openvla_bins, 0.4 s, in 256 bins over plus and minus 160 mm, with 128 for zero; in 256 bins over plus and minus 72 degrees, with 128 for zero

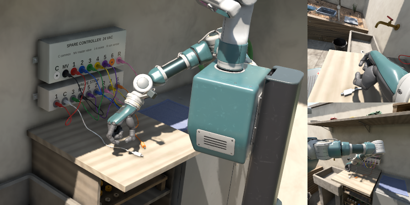R -109 145 1752, 7 99 9, -88 11 -47, 10, tips 17 29 106, 17 65 108, 7 43 74, -10 40 66, -22 39 60. Base. Camera 864, 9 -92 -38

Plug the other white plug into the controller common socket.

147 136 154 123 91 104 26 128 128 128 128 128 128 128 128 128 128 128 128 128 128 128 128 128 128
